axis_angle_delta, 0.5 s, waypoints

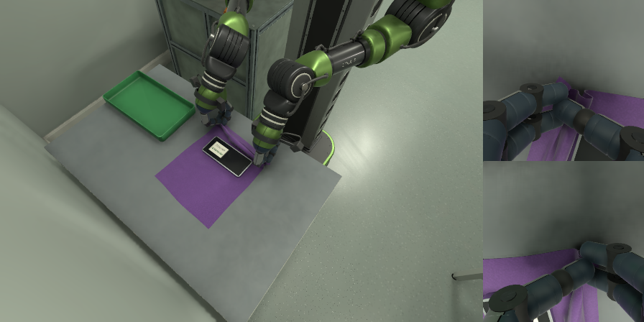R 415 -60 20, -1 0 -100, -99 11 1, 0, tips 0 14 137, 12 22 144, -12 23 145. L 419 122 20, 0 0 -100, 100 10 0, 0, tips 0 0 140, 12 -5 144, -12 -5 143. Base. Camera 729 287 619, -39 -30 -87, -62 78 0

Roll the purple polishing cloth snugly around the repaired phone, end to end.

right position: 0.4 0.0 1.0; rotation: -0.65 -0.75 0.15 0.3; thumb: 0.0 0.2 -0.1; index: 0.0 -0.5 -0.2; middle: 0.0 -0.8 -0.2
left position: 0.4 0.1 1.1; rotation: 0.15 -0.96 -0.24 0.2; thumb: 0.0 -0.9 -0.4; index: 0.0 1.1 -0.4; middle: 0.0 1.0 -0.4
base: 0.0 0.0 0.0
